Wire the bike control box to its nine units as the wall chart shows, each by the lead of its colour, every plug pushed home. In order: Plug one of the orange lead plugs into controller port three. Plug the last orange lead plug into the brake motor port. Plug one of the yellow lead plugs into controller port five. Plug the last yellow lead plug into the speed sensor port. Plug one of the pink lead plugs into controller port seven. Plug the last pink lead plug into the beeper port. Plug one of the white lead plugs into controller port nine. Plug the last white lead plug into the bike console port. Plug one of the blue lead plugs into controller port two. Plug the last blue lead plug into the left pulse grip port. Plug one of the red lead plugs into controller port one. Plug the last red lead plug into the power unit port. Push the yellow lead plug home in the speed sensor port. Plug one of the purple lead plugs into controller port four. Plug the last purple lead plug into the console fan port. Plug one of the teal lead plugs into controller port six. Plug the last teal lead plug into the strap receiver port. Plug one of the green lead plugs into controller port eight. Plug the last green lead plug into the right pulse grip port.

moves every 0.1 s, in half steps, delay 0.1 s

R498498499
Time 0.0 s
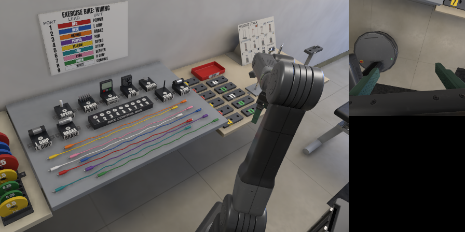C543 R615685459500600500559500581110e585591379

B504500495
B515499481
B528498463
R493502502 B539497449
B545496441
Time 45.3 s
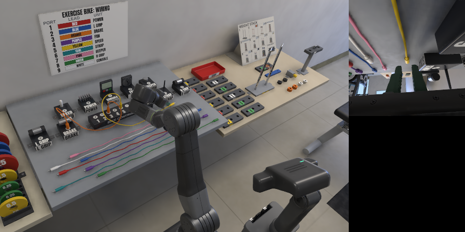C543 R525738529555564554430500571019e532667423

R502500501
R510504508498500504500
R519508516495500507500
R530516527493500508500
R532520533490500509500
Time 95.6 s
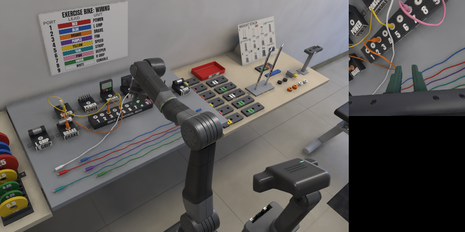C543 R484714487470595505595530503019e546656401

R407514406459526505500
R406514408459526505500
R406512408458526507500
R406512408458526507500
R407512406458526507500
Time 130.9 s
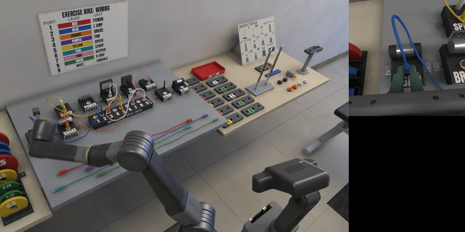C543 R389738454461576552581501559011e497675392

hold
hold
R505496498
R510488491
R516476483497502501500
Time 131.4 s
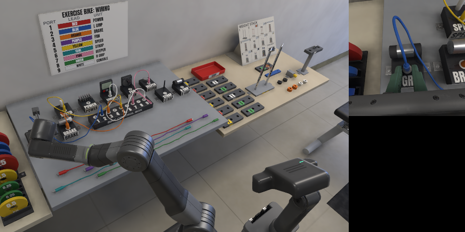C543 R390738453461576552581501559019e497675392

R521464474490508503500
R524454467479514504500
R526454463470522505500
R527456461463526506500
R527456461458528507500
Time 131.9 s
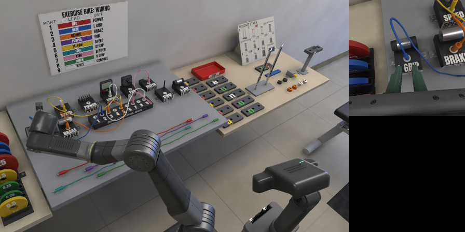C543 R395728446464582544586511549019e502671390

R529454462458530507500
R527452461458530507500
R527454461458530507500
R528460464458530507500
R531472467458528507500
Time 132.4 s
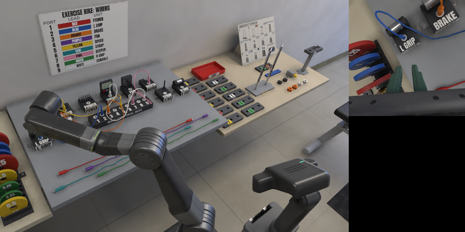C543 R402716435467593519594530515019e507668390

R533492472458528507500
R539516479458530507500
R542530482458530507500
R543536485458530507500
R545538486458530507500
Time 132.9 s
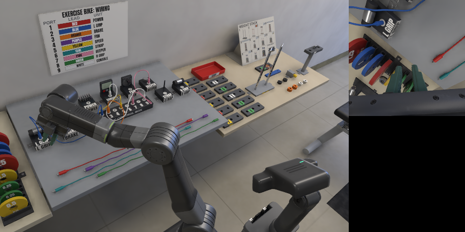C543 R412718428462592489589534470019e519662393

R544540488458530509500
R541540489459528509500
R539540488460528508500
R539540488458530507500
R539538490458530507500
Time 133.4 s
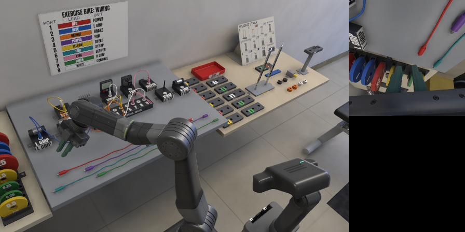C543 R422728424450581469575522438019e528659394

R538536492461528506500
R532530491467522506500
R522522494477516504500
R512512496488508502500
R505504498496502500500
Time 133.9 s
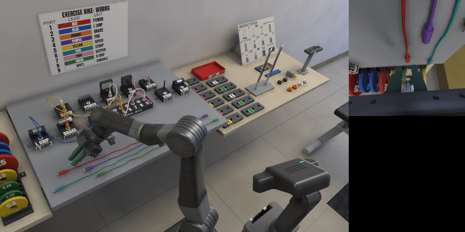C543 R431738422437565457557501418019e534657396

hold
R502498501
hold
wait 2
R500500500
R500502500
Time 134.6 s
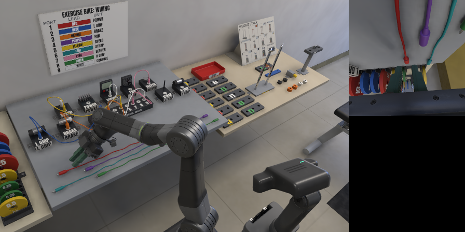C543 R431738422437564457557500418019e534657396

hold
hold
hold
R490504492
R479508483500500500503
R467514476
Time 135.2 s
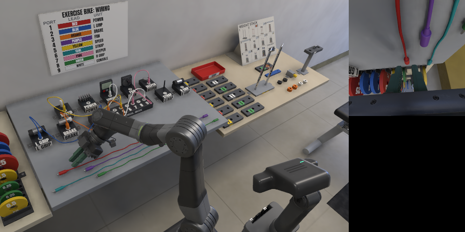C543 R430739422437564457557500418019e533658396

R462518471
R472520480
R485520489
R495514496
R499510497
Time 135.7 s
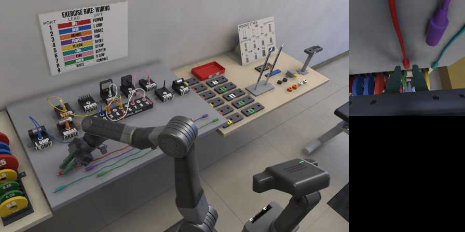C543 R422745416437565457557500418022e527660397

R501506498
R501502498
hold
R503500499500500500478
hold
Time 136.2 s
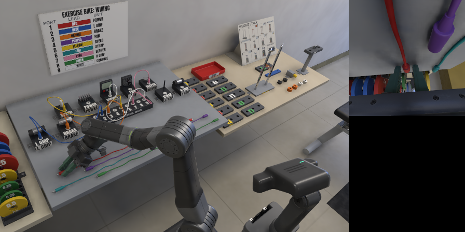C543 R421746416437565457557500418022e526660397

hold
hold
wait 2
R502490501502498501500
R502482505506496500500
R504472512516490498500
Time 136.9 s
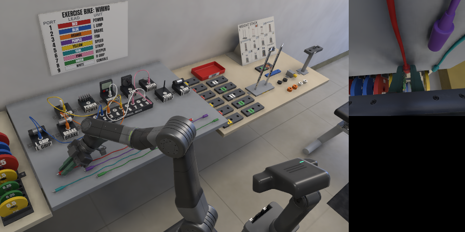C543 R422745416438565457558502418012e527660396

R502462520523482496500
R504456528533476494500
R503456534540472492500
R503454536542470493500
R505456536542470493500
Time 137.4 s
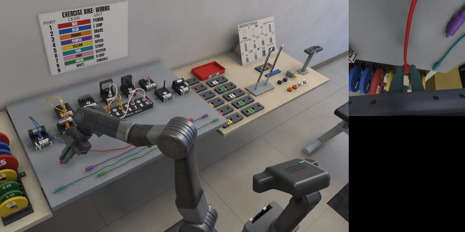C543 R422735423449579466574519435012e527660395

R506454539542470493500
R509454542542470493500
R517458552542470493500
R528460563542472493500
R537460573542472493500
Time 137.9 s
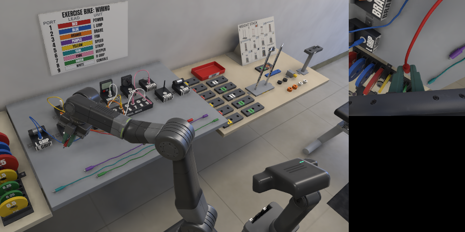C543 R426722438463592490590534474012e526660394

R542458578542470493500
R545460581542470493500
R545460581544470492500
R545458581544470492500
R543462580542472493500
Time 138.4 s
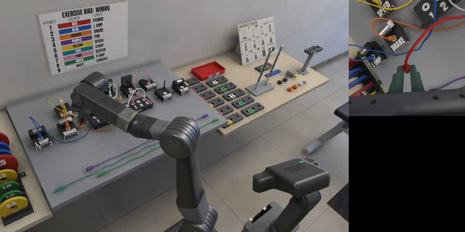C543 R437710461468593518594529516012e530659395

R535484579542472493500
R525512577542470493500
R514548573542470493500
R506574569542472493500
R499580560536476495500
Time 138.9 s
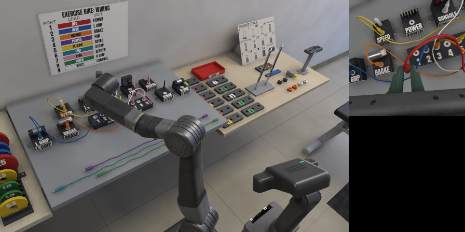C543 R443717482465583544586510550012e532658397

R497574550529480497500
R493558538518488499500
R490540524508494501500
R492522514
R497514507
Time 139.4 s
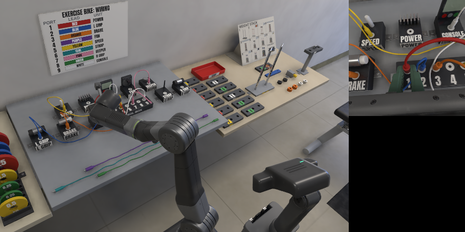C543 R440731492461576552580501560012e528661401

R500506504
hold
hold
R501498498
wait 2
R503504499
R503510499
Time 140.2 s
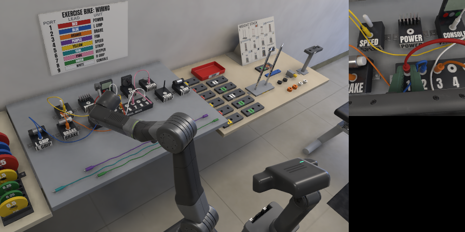C543 R440732492461576552580501559012e527661402

R503512499
R503514499
R500514500
R503512499
R503510499
